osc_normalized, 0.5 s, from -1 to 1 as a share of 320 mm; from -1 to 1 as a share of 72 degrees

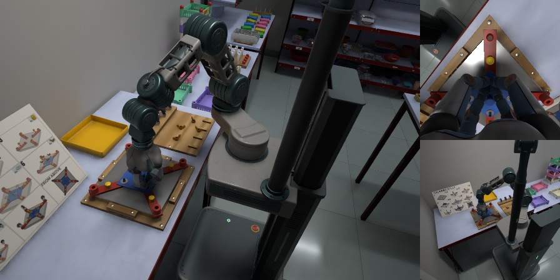R 338 242 68, 0 0 -100, 100 -1 0, 4, tips 0 -11 158, 12 0 158, 0 11 158, -11 0 159. Base. Camera 24 777 754, 17 -75 -63, -95 -29 9

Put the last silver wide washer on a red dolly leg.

[-0.001, -0.004, 0.000, 0.000, 0.000, 0.000, 1.00, 0.000, 0.000, 0.000, 0.000, 0.000, 0.000, 0.000, 0.000, 0.000, 0.000, 0.000, 0.000, 0.000, 0.000, 0.000]
